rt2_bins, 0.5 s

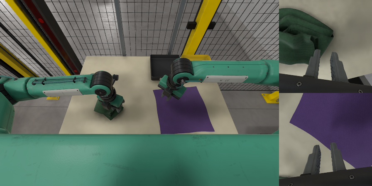R 421 -135 914, 6 8 -100, -61 -79 -10, 20. L 367 121 881, -5 -8 -100, -42 -90 9, 20. Base. Head 0 58. Camera 123 0 1439, 52 0 -85, 0 -100 0

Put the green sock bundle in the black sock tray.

0 128 128 128 128 128 128 209 138 143 136 132 120 28 118 128 128 128 128 128
